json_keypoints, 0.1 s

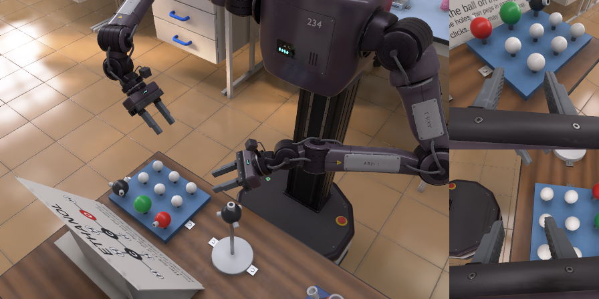R 393 -269 899, -1 74 -68, 98 14 13, 48. L 410 -58 817, 62 -66 -43, -74 -67 -3, 47. Base. Camera 911 407 1653, -52 -45 -72, -63 77 -3
{"right": {"points": [395.0, -356.9, 979.8, 360.0, -273.4, 894.0, 426.9, -263.7, 903.2]}, "left": {"points": [336.5, 20.9, 868.7, 385.5, -80.8, 815.8, 435.5, -35.6, 818.1]}, "base": [0.0, 0.0, 0.000]}

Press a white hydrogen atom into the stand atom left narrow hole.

{"right": {"points": [406.5, -376.1, 977.8, 381.4, -293.2, 888.0, 449.4, -297.8, 890.6]}, "left": {"points": [340.2, -7.4, 844.6, 392.3, -108.5, 793.6, 440.7, -61.5, 794.5]}, "base": [-0.1, 0.0, 0.000]}
